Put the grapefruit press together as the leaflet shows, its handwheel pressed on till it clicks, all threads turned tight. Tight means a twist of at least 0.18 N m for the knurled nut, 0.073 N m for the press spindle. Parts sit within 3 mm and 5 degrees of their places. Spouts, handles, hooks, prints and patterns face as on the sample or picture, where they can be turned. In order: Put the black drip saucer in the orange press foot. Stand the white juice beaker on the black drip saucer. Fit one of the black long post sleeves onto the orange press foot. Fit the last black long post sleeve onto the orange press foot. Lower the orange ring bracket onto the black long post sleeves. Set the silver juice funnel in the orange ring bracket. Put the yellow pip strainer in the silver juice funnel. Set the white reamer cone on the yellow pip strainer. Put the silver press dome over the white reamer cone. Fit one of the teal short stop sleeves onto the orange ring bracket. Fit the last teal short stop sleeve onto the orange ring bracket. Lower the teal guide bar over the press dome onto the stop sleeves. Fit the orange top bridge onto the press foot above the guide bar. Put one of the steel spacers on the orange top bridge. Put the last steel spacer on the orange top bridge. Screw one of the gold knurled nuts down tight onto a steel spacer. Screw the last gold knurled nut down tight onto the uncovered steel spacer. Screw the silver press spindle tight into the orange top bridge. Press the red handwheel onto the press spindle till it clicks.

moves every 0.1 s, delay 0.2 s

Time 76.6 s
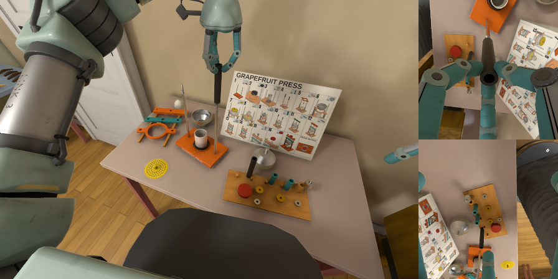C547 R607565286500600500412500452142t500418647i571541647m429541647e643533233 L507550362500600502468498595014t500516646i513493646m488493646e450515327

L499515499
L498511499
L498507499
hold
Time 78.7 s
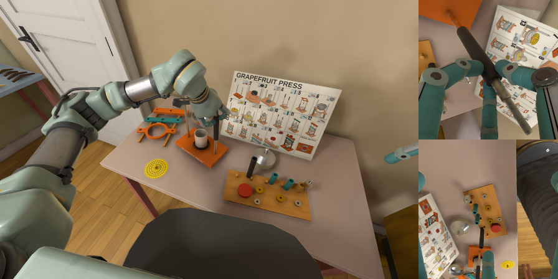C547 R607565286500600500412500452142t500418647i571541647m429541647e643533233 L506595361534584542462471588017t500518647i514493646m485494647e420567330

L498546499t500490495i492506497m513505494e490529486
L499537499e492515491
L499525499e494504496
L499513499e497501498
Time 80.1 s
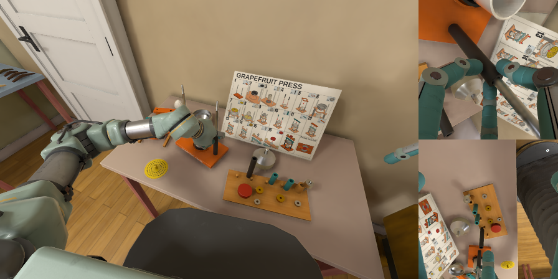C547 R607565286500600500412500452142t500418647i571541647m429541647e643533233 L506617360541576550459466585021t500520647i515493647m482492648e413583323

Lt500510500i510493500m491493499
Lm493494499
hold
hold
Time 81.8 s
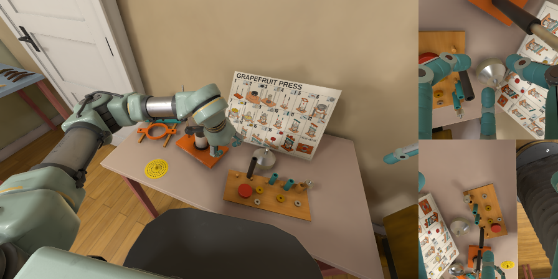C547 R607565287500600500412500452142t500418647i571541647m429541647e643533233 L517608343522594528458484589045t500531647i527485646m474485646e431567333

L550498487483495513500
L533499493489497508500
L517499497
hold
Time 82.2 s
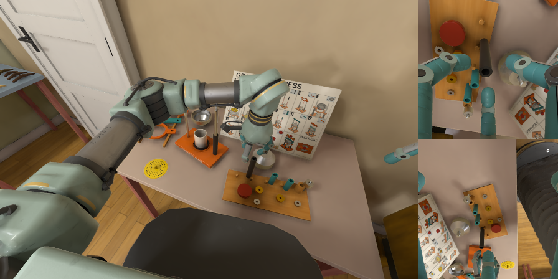C547 R606565286500600500412500452142t500418647i571541647m429541647e643533233 L535609336503600505453497588046t500531647i527485646m474485646e463559334

hold
hold
hold
L499506500t500494499i497502500m503502500
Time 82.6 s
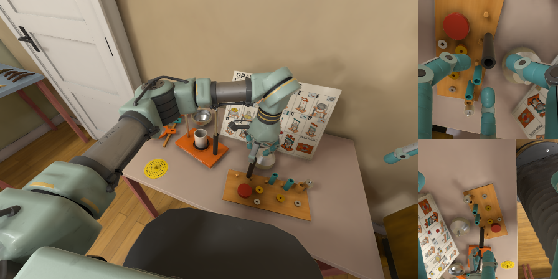C547 R606565286500600500412500452142t500418647i571541647m429541647e643533233 L540609336500600500452500588046t500531647i527485646m474485646e470558333

L500513500i496502500
L499520500t500494499i496502500m503502500
L499521500t500495500i496502500m503502500
L499519499t500496500i496502500m503502500
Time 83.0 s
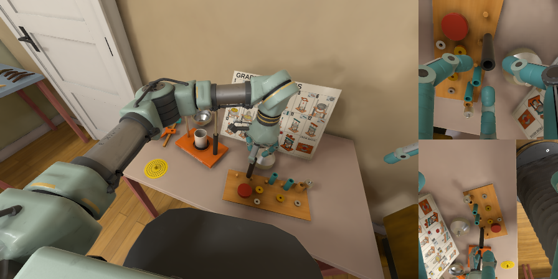C547 R606565286500600500412500452142t500418647i571541647m429541647e643533233 L540612336500600500452500588038t500526646i524486646m476486646e470559333

L499515499t500496500i496502500m503502500
L499509499t500496500i496502500m503502500
L499504499t500496500i496502500m503502500
Lt500496500i496502500m504502500
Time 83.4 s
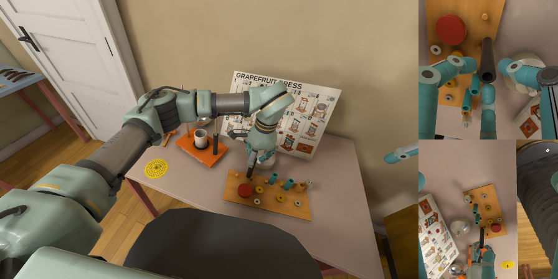C547 R606565286500600500412500452142t500418647i571541647m429541647e643533233 L540618336500600500452500588030t500522646i520488646m479488646e470564332

Lt500496500i496502500
Lt500496500i496502500m504502500
Lt500496500i496503500m504502500
Lt500498500i496503500
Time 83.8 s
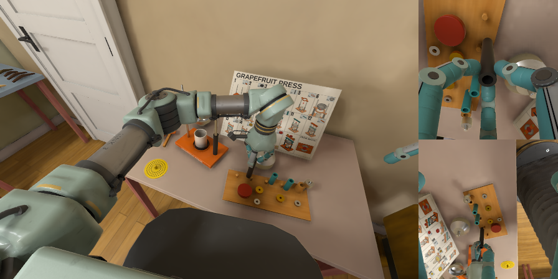C547 R606565286500600500412500452142t500418647i571541647m429541647e643533233 L540619336500600500452500588019t500516646i515491647m483490646e470565332

Lt500497498i495503497m504502498
L499492499t500493496i490505494m509505495
L499480499t500489494i487507491m513508492
L494463500t500490495i488507493m513507493
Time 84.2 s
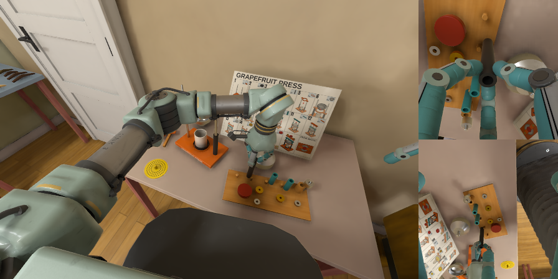C547 R606565286500600500412500452142t500418647i571541647m429541647e643533233 L540619336500600500452500588016t500515646i514492647m484491647e470565332

L484450501500499500500
L470443504i489506494
L456441506500498500500
L447442507e455466506
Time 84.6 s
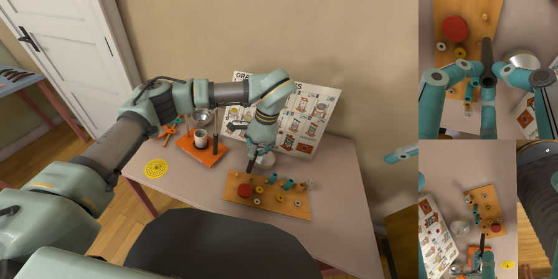C547 R606565286500600500412500452142t500418647i571541647m429541647e643533233 L537608336500600500452500588014t500514646i513493646m485492646e468558333

L442443507500498500500e451467503
L441443508e450464499
L442444508500498500500
L443445507
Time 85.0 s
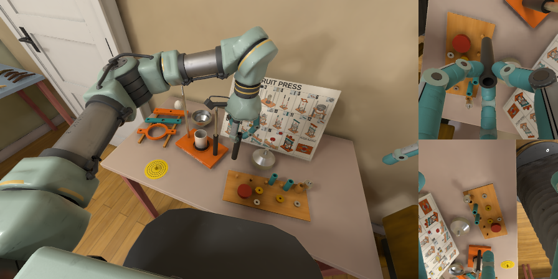C547 R606565286500600500412500452142t500418647i571541647m429541647e643533233 L521589339500600501450500587014t500514646i513493646m485492646e454547335

L446447506500498500500
L453455505
L464466504
L477478503
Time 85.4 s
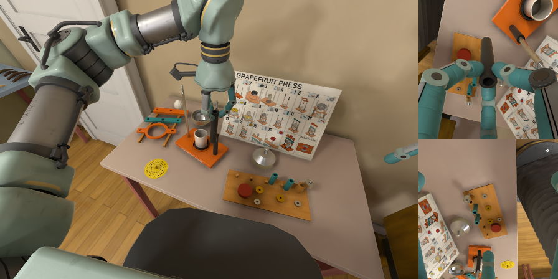C547 R607565286500600500412500452142t500418647i571541647m429541647e643533233 L502571342500600501448499586014t500514646i513493646m485492646e437533333

hold
L496495500
hold
hold
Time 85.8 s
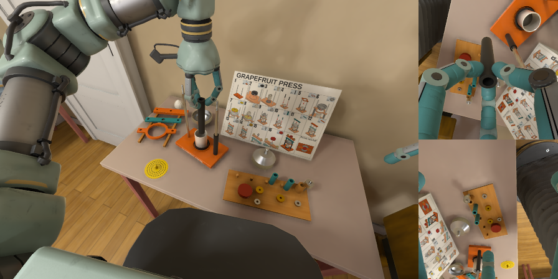C547 R607565286500600500412500452142t500418647i571541647m429541647e643533233 L495563343500600501448500585014t500514646i513493646m485492646e429526330

hold
B500502498
B498507493
B496515484
B494524475
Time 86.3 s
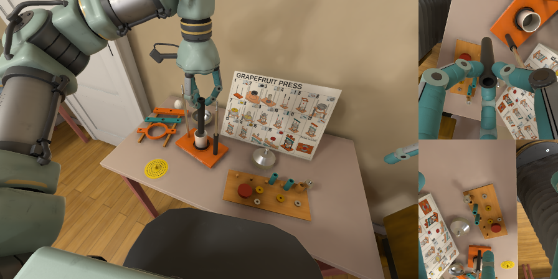C547 R607565286500600500412500452142t500418647i571541647m429541647e643533233 L495563343500600501448499585014t500514646i513493646m485492646e429526329

B493532466
B491540458
Li489505495m513507493 B490547451
B489554444
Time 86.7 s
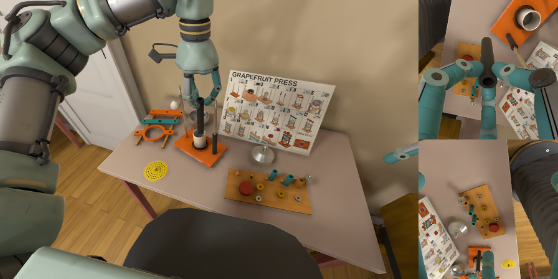C547 R606565286500600500412500452142t500418647i571541647m429541647e642533233 L494563343500600501448499585014t500514646i513493646m485492646e427526329

B489559438
B488564433
B487568429
B486572425
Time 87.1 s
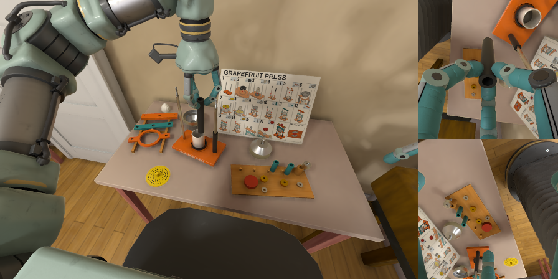C547 R606565287500600500412500452142t500418647i571541647m429541647e643533234 L494563343500600501448499585014t500513646i513492646m485492646e428526330

B486574423
B486575422
B487575422
B487574422
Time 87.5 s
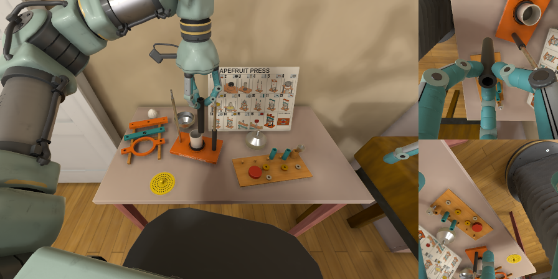C547 R606565287500600500412500452142t500418647i571541647m429541647e643533234 L494563343500600501448499585014t500513646i513492646m485492646e428526330

B487572424
B487569428
B488566432
B488561437
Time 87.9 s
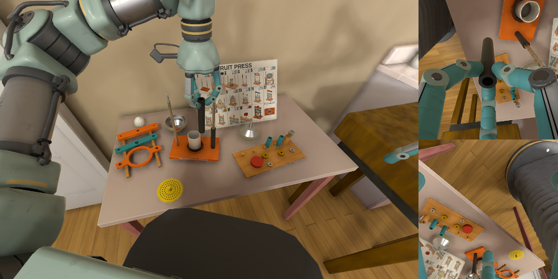C547 R607565287500600500412500452142t500418647i571541647m429541647e644533233 L495563343500600501448500585014t500513646i513492646m485492646e430526330

B489555442
B490548449
B491542456
B492534464
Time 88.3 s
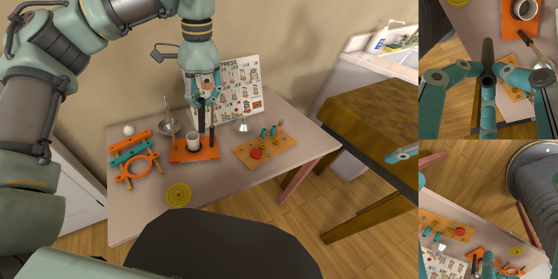C547 R607565287500600500412500452142t500418647i571541647m429541647e644533233 L495563343500600501448500585014t500513646i513492646m485492646e430526330

B494526472
Lt499492496i489506494m514508492 B496518481
B498510490
hold
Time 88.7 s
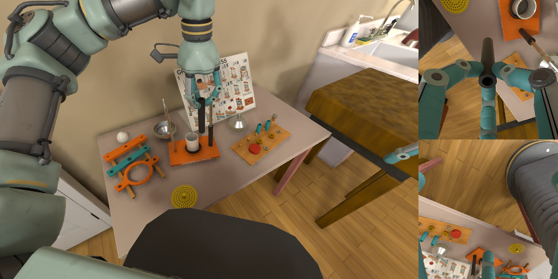C547 R607564287500600500412500452142t500418647i571541647m429541647e644533233 L495563343500600501448500585014t500513646i513492646m485492646e430526330

hold
hold
hold
hold
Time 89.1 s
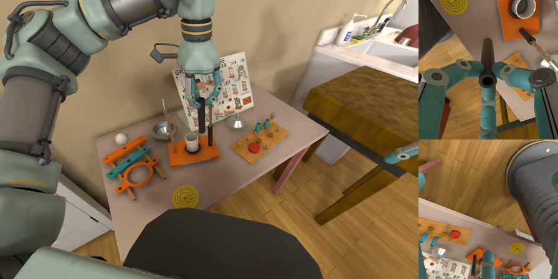C547 R607565287500600500412500452142t500418647i571541647m429541647e644533233 L495564343500600501448500585014t500514646i513493646m485492646e430526329

hold
hold
hold
hold
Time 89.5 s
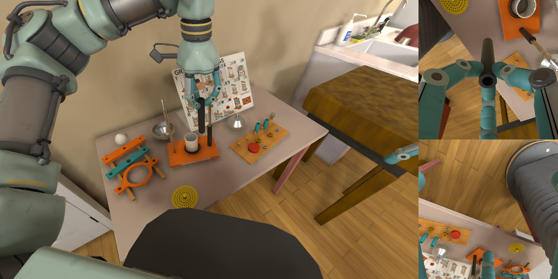C547 R607565286500600500412500452142t500418647i571541647m429541647e643533233 L495563343500600501448499585014t500514646i513493646m485492646e429526329

L491492504
L480485510
L466474519500499500500
L456467526
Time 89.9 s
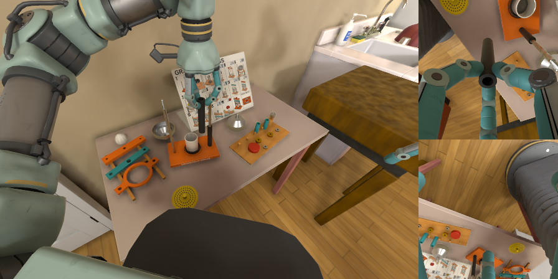C547 R607565286500600500412500452142t500418647i571541647m429541647e643533233 L495563343500600501448499585014t500514646i513493646m485492646e429526329

L450460530500498500500
L447458532
L448458532500498500500
L451463530
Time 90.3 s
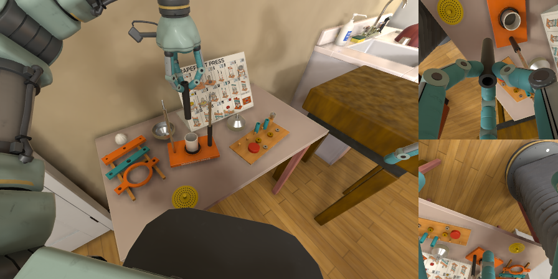C547 R607565286500600500412500452142t500418647i571541647m429541647e643533233 L482554351500600500447500585014t500514646i513493646m485492646e421518324

L462477523
L473492515501499500500
L486501507
L493502503
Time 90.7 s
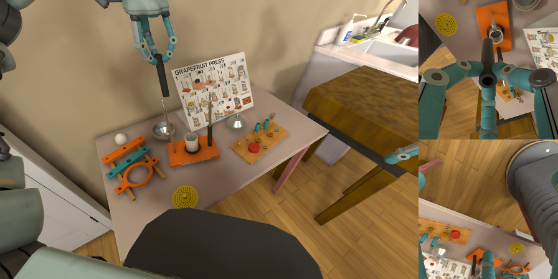C547 R607565286500600500412500452142t500418647i571541647m429541647e643533233 L466541362500600500446500584014t500514646i513493646m485492646e417508318

hold
hold
hold
hold
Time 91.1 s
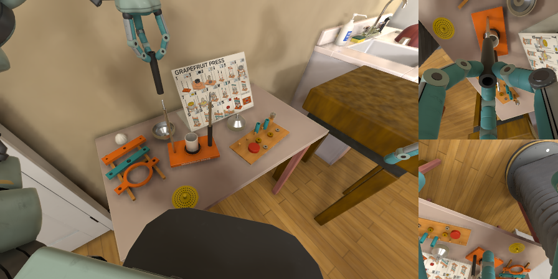C547 R607565286500600500412500452142t500418647i571541647m429541647e643533233 L463542364500600500445500584014t500514646i513493646m485492646e416509317

hold
L499507499
L498515499500500499500
L498520499
L498519498
